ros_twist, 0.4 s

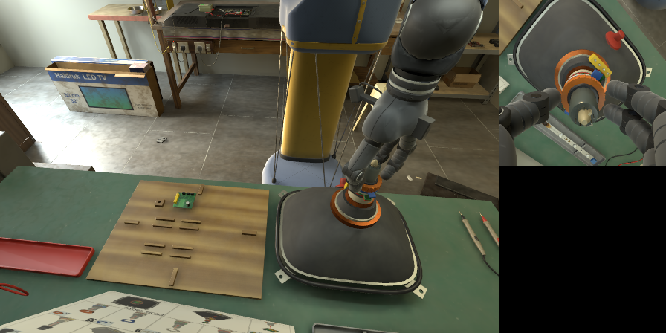R 844 -29 265, -2 1 -100, -65 76 2, 52, tips 0 -37 176, 15 37 178, -15 36 178. Base. Camera 1207 -216 625, -71 -9 -70, -11 99 -1

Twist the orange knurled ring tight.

twist: {linear: {x: -0.001, y: 0.002, z: 0.002}, angular: {x: 0.01, y: 0.01, z: 1.90}}
gripper: {position: 0.052}
thumb: {thumb_x: 0.000, thumb_y: 0.000, thumb_z: 0.000}
index: {index_x: 0.000, index_y: 0.000, index_z: 0.000}
middle: {middle_x: 0.000, middle_y: 0.000, middle_z: 0.000}
cmd_vel: {linear: {x: 0.000, y: 0.000}, angular: {z: 0.000}}
